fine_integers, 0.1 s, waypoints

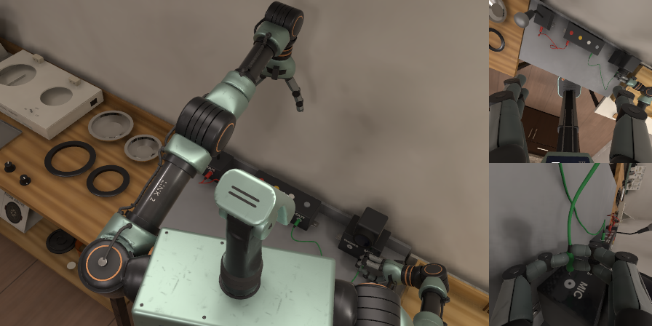R 498 -337 39, 32 79 -53, 14 51 85, 3, tips 0 -11 128, 12 9 130, -12 9 130. L 624 10 535, 0 0 -100, 0 -100 0, 126, tips 0 75 145, 12 -74 147, -12 -74 147. Base. Camera -340 -29 1327, 68 7 -73, 17 -98 7
49812,-33745,3943,4185,25378,13966,274,0,-1072,12812,1152,894,13003,-1152,929,13001,62362,995,53454,-31373,16,52,12610,0,7514,14544,1151,-7409,14653,-1151,-7409,14653,0,0,0

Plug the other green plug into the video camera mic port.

49860,-33794,3830,4228,25414,13880,0,0,370,11849,1151,-289,12225,-1151,-333,12235,62260,1072,53441,-31387,12,36,12610,0,7516,14543,1152,-7410,14652,-1151,-7410,14652,-23,-58,0
